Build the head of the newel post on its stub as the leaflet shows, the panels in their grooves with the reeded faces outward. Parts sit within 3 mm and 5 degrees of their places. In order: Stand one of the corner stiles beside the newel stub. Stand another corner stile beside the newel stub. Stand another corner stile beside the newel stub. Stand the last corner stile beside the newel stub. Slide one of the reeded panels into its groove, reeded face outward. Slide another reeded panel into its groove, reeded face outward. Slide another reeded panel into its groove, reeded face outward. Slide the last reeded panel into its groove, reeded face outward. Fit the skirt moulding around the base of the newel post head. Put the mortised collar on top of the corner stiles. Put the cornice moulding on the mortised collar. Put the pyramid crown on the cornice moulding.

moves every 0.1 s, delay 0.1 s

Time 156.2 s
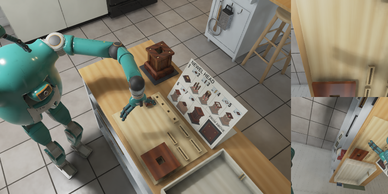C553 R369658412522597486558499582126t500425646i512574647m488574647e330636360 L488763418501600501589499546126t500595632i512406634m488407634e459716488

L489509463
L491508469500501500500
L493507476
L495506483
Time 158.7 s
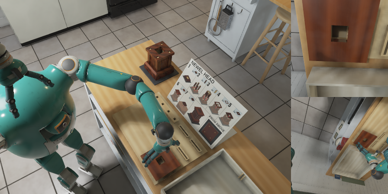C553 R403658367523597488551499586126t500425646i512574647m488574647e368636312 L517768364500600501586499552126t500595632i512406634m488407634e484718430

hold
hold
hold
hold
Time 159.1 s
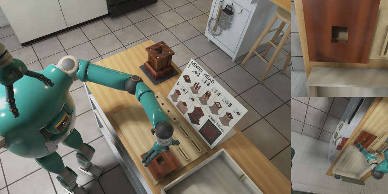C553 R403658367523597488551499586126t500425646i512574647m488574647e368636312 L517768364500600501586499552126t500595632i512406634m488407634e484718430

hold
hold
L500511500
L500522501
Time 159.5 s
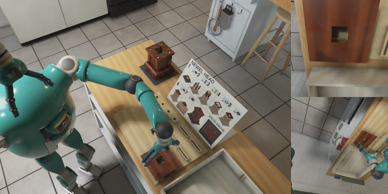C553 R403658367523597488551499586126t500425646i512574647m488574647e368636312 L517768364500600501586499552126t500595632i512406634m488407634e484718430

L500529501
L500529501
L500525500
L500520500
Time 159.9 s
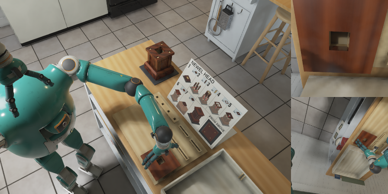C553 R403658367523597488551499586126t500425646i512574647m488574647e368636312 L517779364500600501586499552126t500595632i512406634m488407634e483723430

L500511500
hold
hold
L500504500t500497502i500505503m500505503
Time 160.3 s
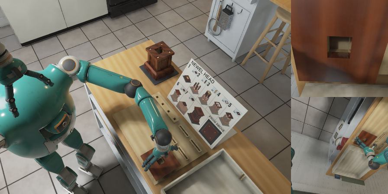C553 R403658367523597488551499586126t500425646i512574647m488574647e368636312 L517784364500600501586499552126t500595632i512406634m488407634e483726430

L500507500t500497503i500505504m500506504
L500510501t500497503i500505504
L500510501t500497503i500505504m500504504
L500510500t500495504i500506504m500504503
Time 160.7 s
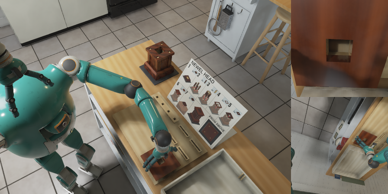C553 R403658367523597488551499586126t500425646i512574647m488574647e368636312 L517788365500600501586499552126t500592634i512411637m488412637e482727430

L500508499t500495504i500506504m500505503
L500506500t500495504i500506504m500506504
L500504500t500494504i500505503
Lt500494504i500501500m500501501
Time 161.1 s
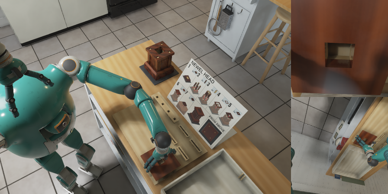C553 R403658367523597488551499586126t500425646i512574647m488574647e368636312 L517791364500600501586499552126t500586639i512416641m488416641e482729430

Lt500494504m500499499
L500501501t500491504i500509504m500509504
Lt500482507i500518508m500518507
Lt500473508i500526509m500526509
L500499501m500524508
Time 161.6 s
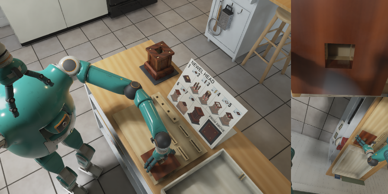C553 R403658367523597488551499586126t500425646i512574647m488574647e368636312 L517791364501600501586499552126t500582641i512418642m488418642e482729430

L500491503
L501481507i500523508
L501473519t500473509
L500472534
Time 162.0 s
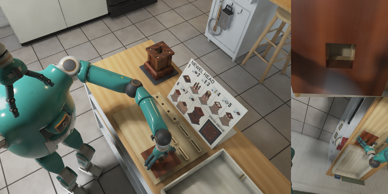C553 R403658367523597488551499586126t500425646i512574647m488574647e368636312 L517786367501600501586499552126t500582641i512419642m488419642e483727432

L501474548
L501475556
L501476560
L501475563
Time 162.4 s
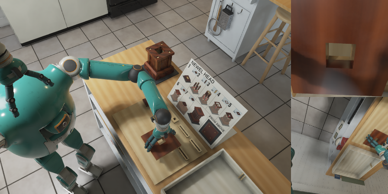C553 R403658367523597488551499586126t500425646i512574647m488574647e368636312 L517775388501600501586499552126t500583641i512419643m488419642e486723452

L501477562
L501478563
L501479564
L501479563
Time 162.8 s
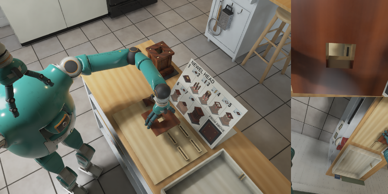C553 R403658367523597488551499586126t500425646i512574647m488574647e368636312 L518765416501600500586499552126t500583641i512419643m488419642e482716477

L501480563
L501480563
L501481562
L501481563
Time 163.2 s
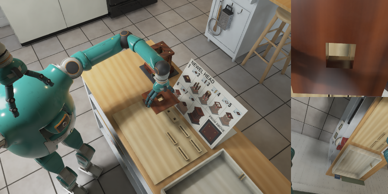C553 R403658367523597488551499586126t500425646i512574647m488574647e368636312 L518757443501600500586499552126t500583641i512419643m488419642e471705498

L501482563
L502481564
L502482564
L501483563501499500500
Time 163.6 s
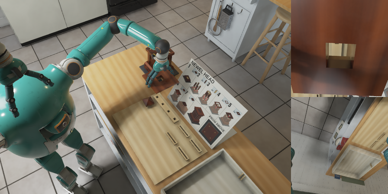C553 R403658367523597488551499586126t500425646i512574647m488574647e368636312 L519749471501600500586499552126t500583641i512419643m488419642e456691510

L502484563
L502485564
L501486563
L501487561500500500500
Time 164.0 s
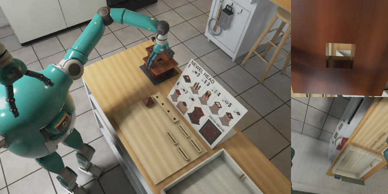C553 R403658367523597488551499586126t500425646i512574647m488574647e368636312 L519742499501600501585499552126t500583641i512419643m488420642e446680513

L502489555
L502492549
L501497542
L501501534
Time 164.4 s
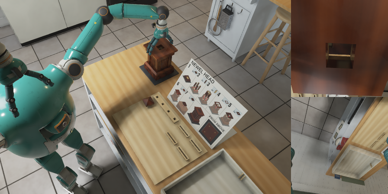C553 R403658367523597488551499586126t500425646i512574647m488574647e368636312 L520738523501600501585499552126t500583641i512419643m488420642e445679513

L500508521
L500512509
L500508503
L500502500
